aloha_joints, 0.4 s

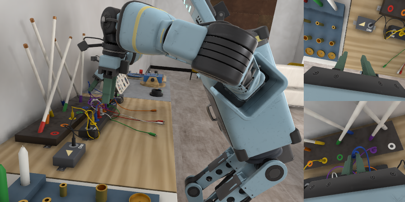R joints 135 24 -115 83 -105 57 -113, 693 -143 137, 56 0 -83, 0 -100 0, 12. L joints 154 64 -109 108 104 -94 42, 478 353 244, 9 0 -100, 0 -100 0, 42. Torso joints 379. Base. Camera 325 975 421, 4 -96 -27, -99 -7 9
[2.684, 1.110, -1.895, 1.877, 1.823, -1.641, 0.736, 0.38, 2.360, 0.422, -2.011, 1.448, -1.828, 0.991, -1.973, 0.10, 0.379, 0.000, 0.000, 0.000]

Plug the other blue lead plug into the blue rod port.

[2.682, 1.111, -1.896, 1.878, 1.823, -1.639, 0.736, 0.38, 2.244, 0.374, -2.040, 1.335, -1.904, 0.894, -1.962, 0.00, 0.380, 0.000, 0.000, 0.000]
